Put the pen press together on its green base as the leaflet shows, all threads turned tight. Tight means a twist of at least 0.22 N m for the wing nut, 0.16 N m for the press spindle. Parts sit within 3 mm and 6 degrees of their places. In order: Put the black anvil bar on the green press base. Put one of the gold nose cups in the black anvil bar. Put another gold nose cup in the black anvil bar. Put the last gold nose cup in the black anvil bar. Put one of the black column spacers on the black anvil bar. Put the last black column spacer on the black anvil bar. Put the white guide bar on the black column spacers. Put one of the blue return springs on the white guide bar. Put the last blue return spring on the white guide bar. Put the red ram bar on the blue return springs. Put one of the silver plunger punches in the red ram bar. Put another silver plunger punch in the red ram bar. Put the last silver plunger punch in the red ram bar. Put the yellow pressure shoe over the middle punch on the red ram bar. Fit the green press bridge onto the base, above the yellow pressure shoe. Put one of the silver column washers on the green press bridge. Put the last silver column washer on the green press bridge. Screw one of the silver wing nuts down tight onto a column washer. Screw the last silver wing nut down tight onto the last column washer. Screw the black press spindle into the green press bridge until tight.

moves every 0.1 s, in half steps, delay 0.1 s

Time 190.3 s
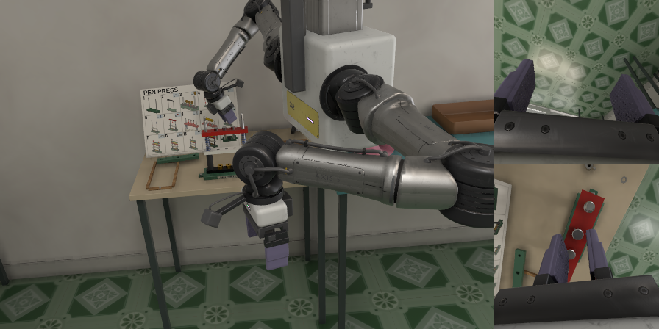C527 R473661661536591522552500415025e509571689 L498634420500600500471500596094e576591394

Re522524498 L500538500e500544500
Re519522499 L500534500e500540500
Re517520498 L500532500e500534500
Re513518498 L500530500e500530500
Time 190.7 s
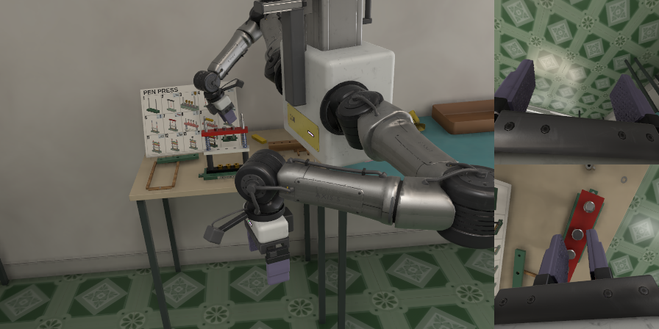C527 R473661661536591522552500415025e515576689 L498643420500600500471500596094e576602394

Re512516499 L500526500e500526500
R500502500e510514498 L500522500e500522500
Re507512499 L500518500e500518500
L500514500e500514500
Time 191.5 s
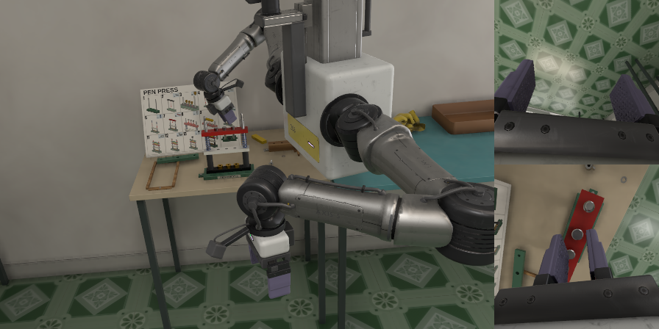C527 R473661661536591522552500415025e517580688 L498649420500600500471500596094e576607394

R488488527500500500513
R476474555
R473472581497492501500 L499502502
R481486592495482502500
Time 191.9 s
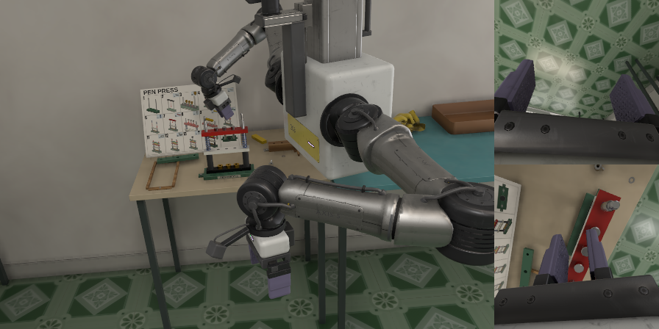C527 R469657671535591522554499416025e520578687 L498649420500600500471500596094e576607394

R503514592490468502500e536490496
R524540583486456504500
R538556579484448505500
R542560574484446505500
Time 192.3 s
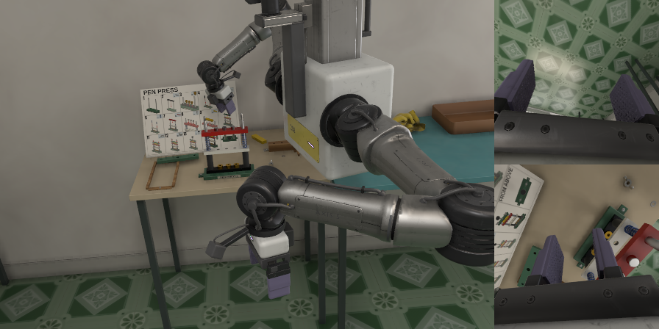C527 R472664689527594522576494435038e528576687 L498649420500600500471500596094e576608394

R540562573484446505500
R541562572484446505500
R541560572484446505500
R543560573484446505500e527524505
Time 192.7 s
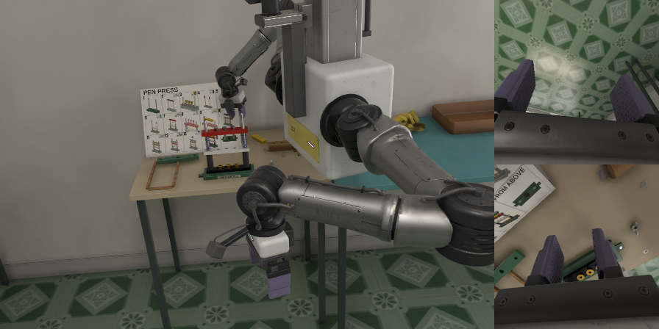C527 R480676703517597520593491465038e532576686 L498649420500600500471500596094e576608394

R541560572486446506500
R542560570484444505500
R542560570485444503500
R541560572485446503500e521562511
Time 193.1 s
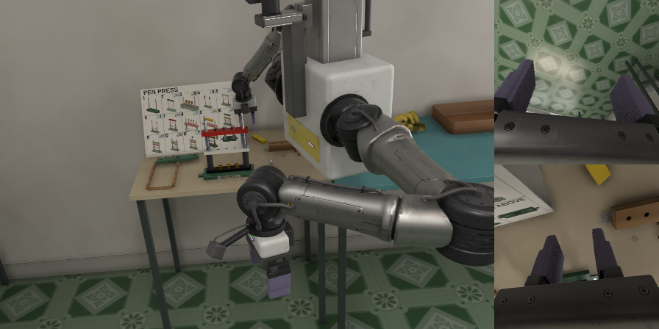C527 R490690720506599511599493511038e537585688 L498649420500600500471500596094e576608394

R539558568484448505500e524572510
R537554563486450506500e523576508
R532546551489458503500e515570506
R523534537493470501500
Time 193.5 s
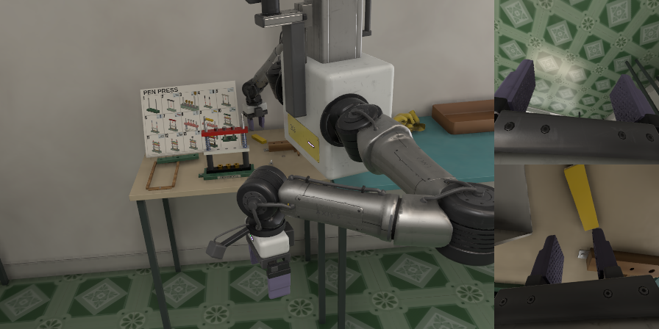C527 R497701732500600503591499541038e541597690 L498649420500600500471500596094e576608394

R512516520496482500500
R504504509
hold
hold
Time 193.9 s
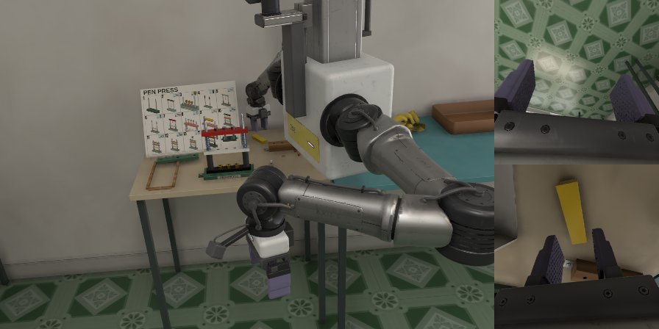C527 R500704736500600500586500551038e542604690 L498649420500600500471500596094e576608394

R494524503
R489546508500502500500
R489552508
R495544504
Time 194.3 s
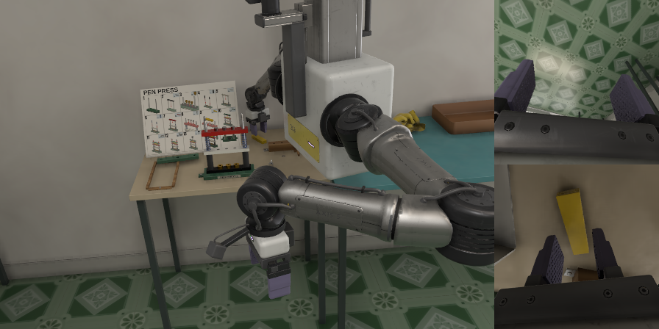C527 R498711737500600500586500551038e538610691 L498649420500600500471500596094e576608394

R499536502
R500528500e496524498
Re503518499
hold
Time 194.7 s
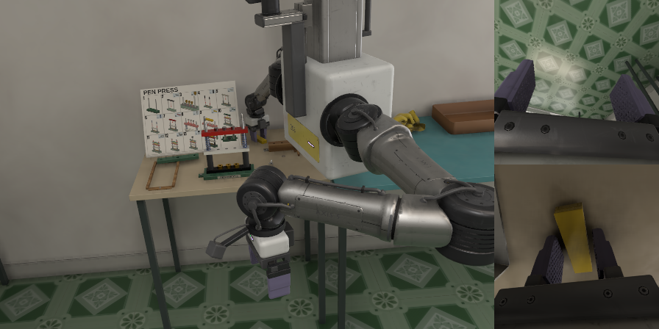C527 R498717737500600500586500550038e536615691 L498649420500600500471500596094e576608394

R500500500
R500500500500500500462
R500500500
hold
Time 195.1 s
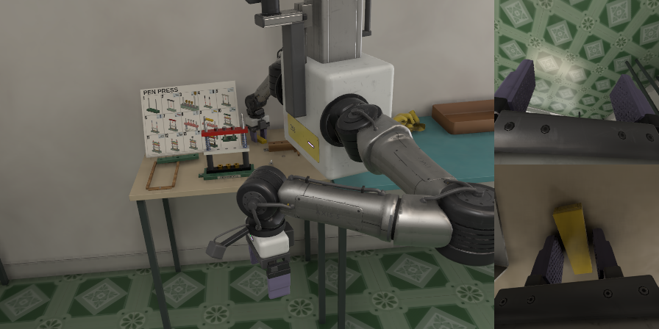C527 R498717737500600500586500550038e537616691 L498649420500600500471500596094e576608394

hold
hold
hold
hold
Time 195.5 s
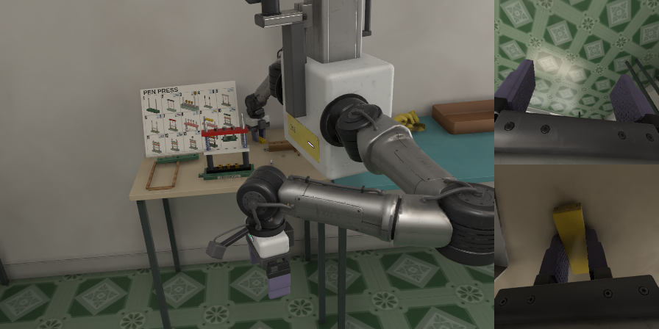C527 R498717737500600500586500550024e537616691 L498649420500600500471500596094e576608394

hold
R499470497500498500500
R495438488500494500500
R486424466500482500500
R476426442500470500500e533436493
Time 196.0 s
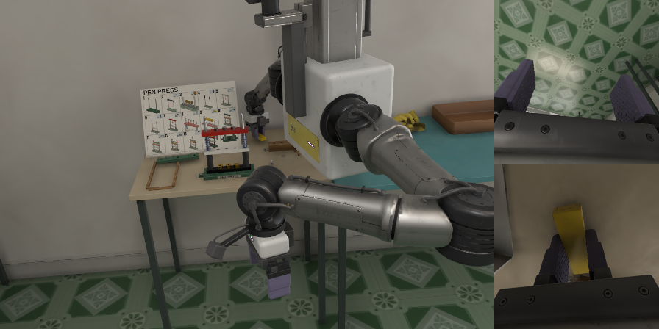C527 R498711736500600500585500552024e538610691 L498649420500600500471500596094e576608394

R469430430500462500500e531436489
R468430427498460499500e524440488
R470430428497460501500e523446487
R470428428497462501500e525456486
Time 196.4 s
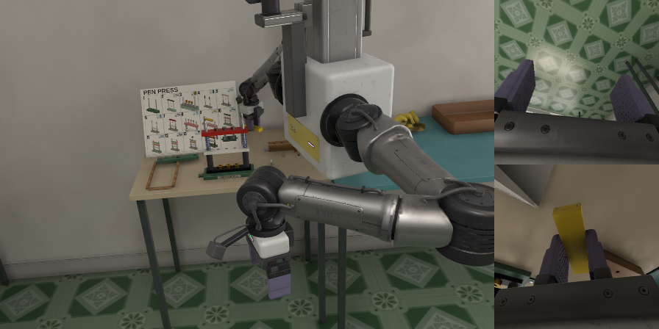C527 R492696723500600501570499572024e544596689 L498649420500600500471500596094e576608394

R469430425500462500500
R469430425500460500500
R470430428498460499500
R470428428498460499500
